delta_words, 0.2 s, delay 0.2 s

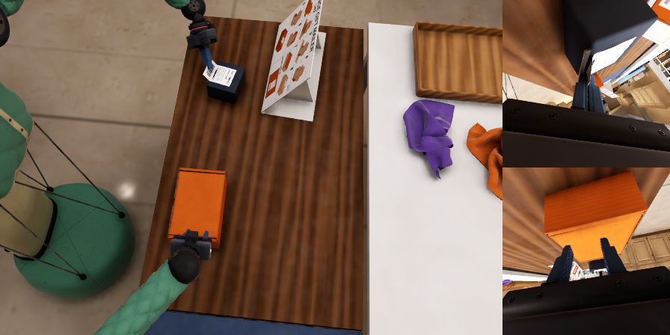R -157 1357 402, 6 77 64, -100 0 9, 44. L -148 1382 1042, 25 59 -77, 73 -64 -25, 0. Base. Camera 1480, 0 91 42, 100 0 0

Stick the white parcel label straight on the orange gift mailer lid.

R right 0 L left 3 down 3 away 2 tipaway 0 B500500500
